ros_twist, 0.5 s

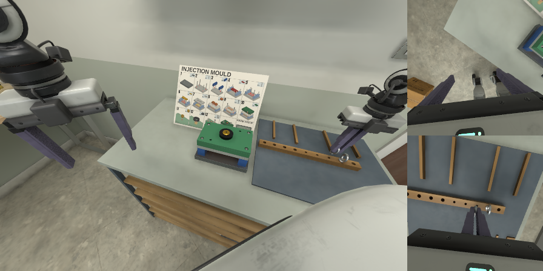R 250 -631 89, 0 0 -100, -66 -75 0, 7. L 436 115 224, 0 0 -100, 0 -100 0, 128. Base. Camera 145 -32 489, 65 -28 -70, -39 -92 0

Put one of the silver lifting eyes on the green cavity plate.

right_twist: {linear: {x: 0.082, y: 0.168, z: 0.052}, angular: {x: -0.02, y: 0.01, z: 0.60}}
right_gripper: {position: 0.000}
left_twist: {linear: {x: 0.000, y: 0.000, z: 0.000}, angular: {x: 0.00, y: 0.00, z: 0.00}}
left_gripper: {position: 0.128}
cmd_vel: {linear: {x: 0.000, y: 0.000}, angular: {z: 0.000}}
